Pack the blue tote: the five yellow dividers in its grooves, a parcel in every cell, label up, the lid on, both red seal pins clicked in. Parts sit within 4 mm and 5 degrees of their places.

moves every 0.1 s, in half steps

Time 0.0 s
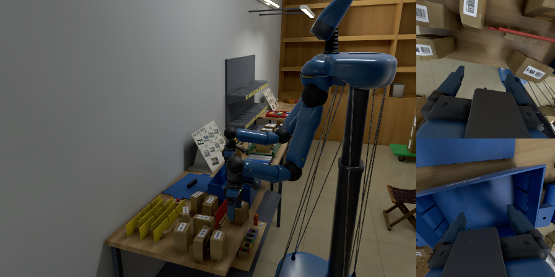C517 R527683670500600500537500593094e605634684 L524683550500600500537500593094e593647583

L500500500500500500460
R507492507 L491500506500506500460
R520482517 L479498515500514500460
R539484537 L461498526500524500500
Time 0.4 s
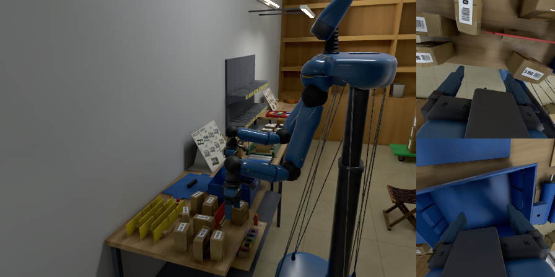C517 R530681673500600500537500593094e607635685 L520683552500600500544500590087e592646583

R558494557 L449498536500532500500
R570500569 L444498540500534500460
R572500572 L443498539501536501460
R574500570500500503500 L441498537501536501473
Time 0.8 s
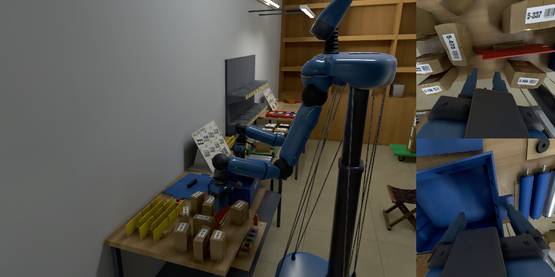C517 R545680688499600500537501593094e620643691 L507683561500600500567500574029e583643583

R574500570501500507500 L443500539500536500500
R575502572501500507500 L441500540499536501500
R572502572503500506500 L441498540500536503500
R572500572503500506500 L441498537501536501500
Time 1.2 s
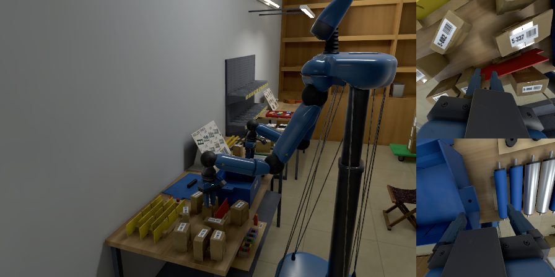C517 R562680704493600500537502593094e638649695 L494683570500600500585500553024e573639585

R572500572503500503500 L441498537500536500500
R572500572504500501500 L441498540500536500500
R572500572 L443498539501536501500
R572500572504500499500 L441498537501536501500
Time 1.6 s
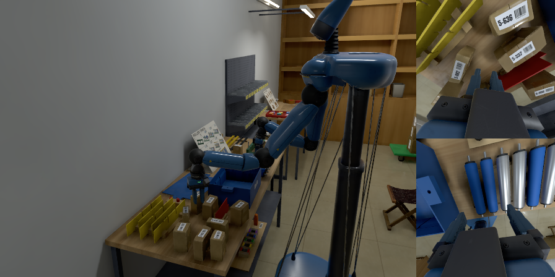C517 R578680720491600502537501593094e652651695 L481683578500600500596500527024e561631587

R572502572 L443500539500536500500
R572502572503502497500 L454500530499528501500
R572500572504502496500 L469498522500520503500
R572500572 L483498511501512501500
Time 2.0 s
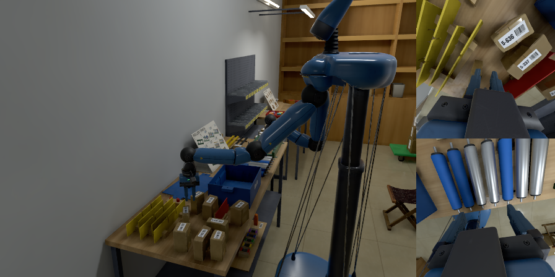C517 R594680736493600504537499593094e659651692 L471683584500600500600500507024e552623589

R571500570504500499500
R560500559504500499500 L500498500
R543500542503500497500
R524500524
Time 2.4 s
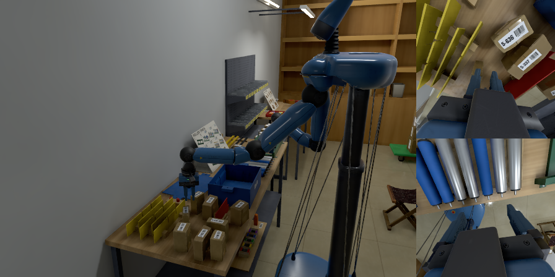C517 R606680748493600506537497593094e661651690 L471683584500600500600500506024e551622589

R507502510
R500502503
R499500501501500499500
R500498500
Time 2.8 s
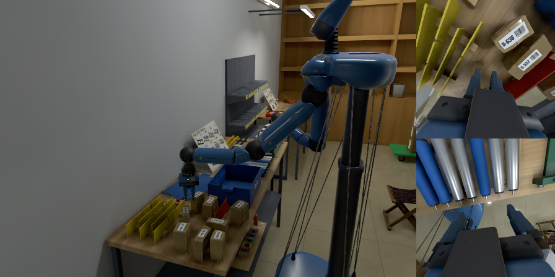C517 R606680748494600506537496593094e660651690 L471683584500600500600500507024e551622589

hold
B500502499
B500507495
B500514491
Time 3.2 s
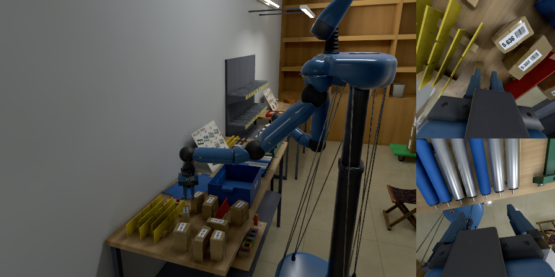C517 R607680748494600506538497592094e660651689 L470682585500600500600500506024e550622589

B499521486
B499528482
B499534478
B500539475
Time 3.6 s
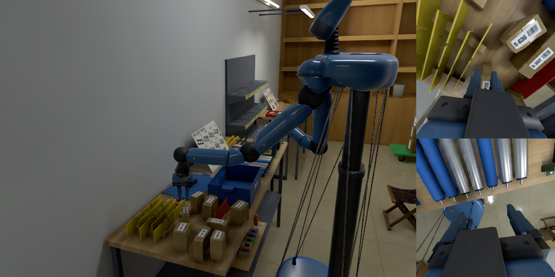C517 R609680737495600507544496590094e659651678 L463682583500600500600500500024e544622584

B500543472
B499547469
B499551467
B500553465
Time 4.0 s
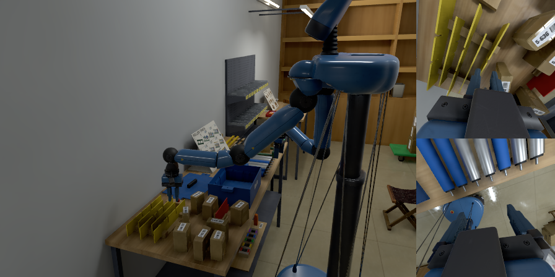C517 R610680722495600507552496585094e655651658 L450682583500600500599500490024e531622575

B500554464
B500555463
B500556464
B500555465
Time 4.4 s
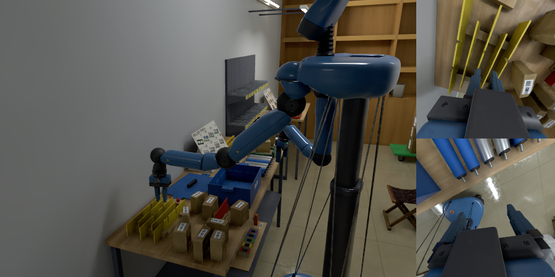C517 R611680705496600508561496579094e648651635 L437683583500600500598500480024e515622567

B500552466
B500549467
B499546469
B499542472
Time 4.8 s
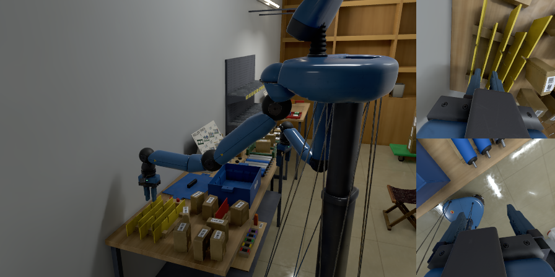C517 R609680687497600508569496572094e639651615 L423683585500600500595500469024e500622561

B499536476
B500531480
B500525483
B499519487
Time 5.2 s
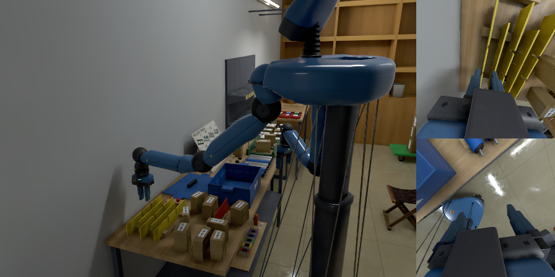C517 R607680677498600508574496568094e632651602 L415683587500600500593500463024e490622558

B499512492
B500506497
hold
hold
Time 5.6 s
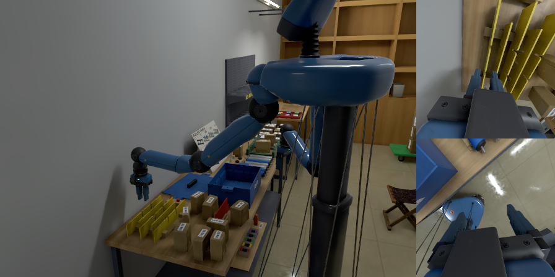C517 R607680676498600508574496567094e630651600 L414683588500600500593500462024e488622557

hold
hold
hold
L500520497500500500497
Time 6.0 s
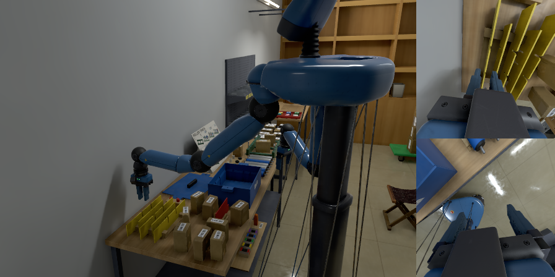C517 R607680676498600508574496567094e630651600 L414683588500600500593500462024e488622557

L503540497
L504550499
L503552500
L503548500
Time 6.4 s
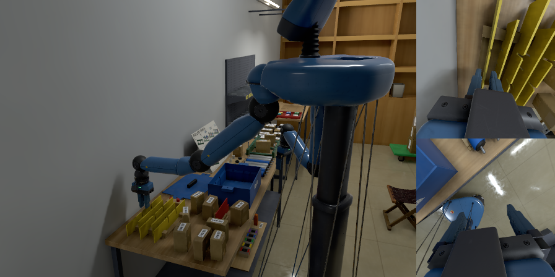C517 R607680676498600508574496567094e630651600 L415695587500600500593500462021e487622557

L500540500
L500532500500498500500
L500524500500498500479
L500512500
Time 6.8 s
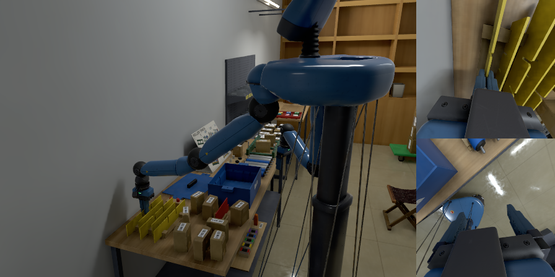C517 R607680676498600508574496567094e630651600 L414701587500600500593500463003e485619558

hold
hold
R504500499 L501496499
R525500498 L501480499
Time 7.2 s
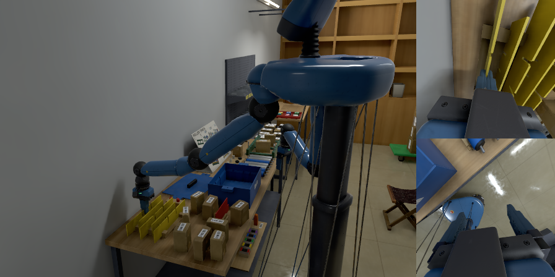C517 R608680676498600508574496567094e630651599 L415700587500600500593500463003e485620558

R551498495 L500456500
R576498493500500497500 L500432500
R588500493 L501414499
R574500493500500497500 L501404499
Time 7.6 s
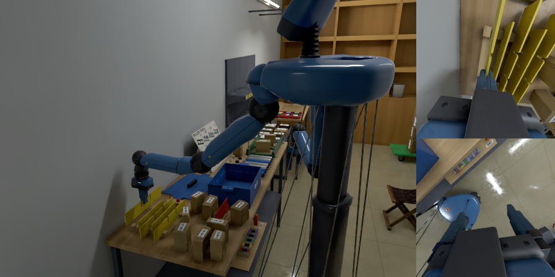C517 R622680675498600508574496567094e630650595 L415687587500600500593500463003e489623557

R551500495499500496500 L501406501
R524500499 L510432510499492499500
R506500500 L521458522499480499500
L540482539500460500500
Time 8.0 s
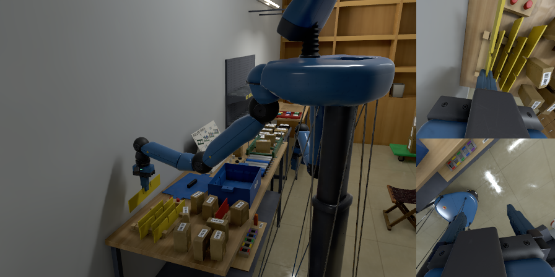C517 R629680674500600508574495567094e629650595 L418671591500600500597500474003e490624558

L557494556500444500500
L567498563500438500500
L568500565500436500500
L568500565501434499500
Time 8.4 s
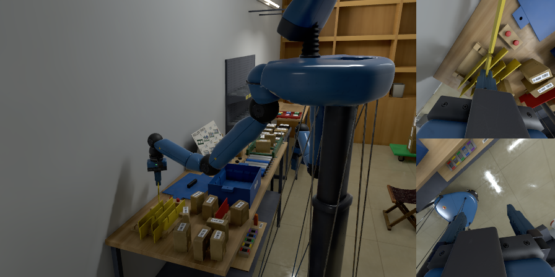C517 R629680674500600508574495567094e629650595 L433671605499600500598501522003e498629563

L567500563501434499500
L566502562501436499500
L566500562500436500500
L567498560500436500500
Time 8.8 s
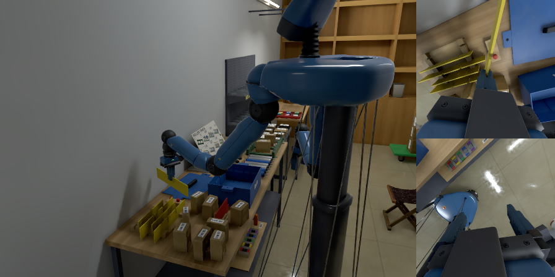C517 R629680674500600508574495567094e629650595 L447671619499600500575501566003e506631568

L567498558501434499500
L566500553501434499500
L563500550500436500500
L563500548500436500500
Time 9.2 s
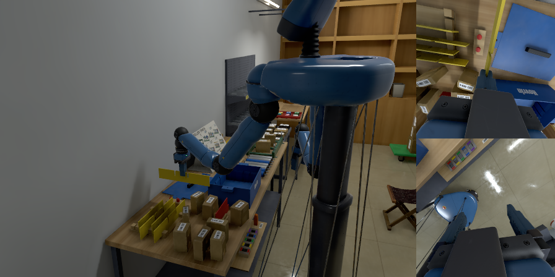C517 R629680674500600508574495567094e629650595 L462671631499600500534501594003e512633573

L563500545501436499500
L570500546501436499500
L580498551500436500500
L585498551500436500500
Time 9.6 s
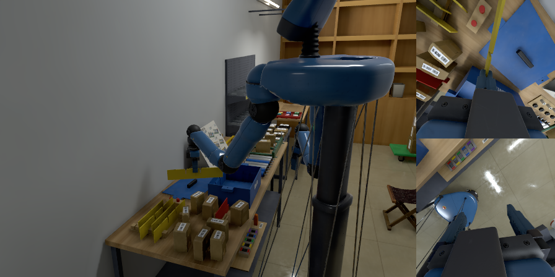C517 R629680674500600508574495567094e629650595 L479671642499600500485500599003e519633577

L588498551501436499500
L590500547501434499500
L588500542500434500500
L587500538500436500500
